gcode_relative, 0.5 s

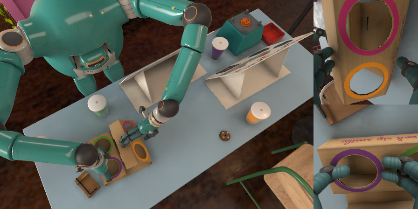R 554 -146 813, -1 5 -100, -100 6 1, 46, tips 0 -32 130, 12 31 130, -12 31 131. L 530 3 859, -3 -60 -80, 5 79 -60, 104, tips 0 61 146, 12 -60 147, -12 -60 147. Base. Camera 786 -31 1706, -38 20 -90, 48 88 -1

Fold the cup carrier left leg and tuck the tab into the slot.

T1 G91 G1 X0.0 Y0.0 Z0.0 A0.0 B0.0 C0.0 S48.7
T2 G91 G1 X-1.2 Y-11.4 Z-31.2 A9.5 B-0.2 C-0.2 S104.2
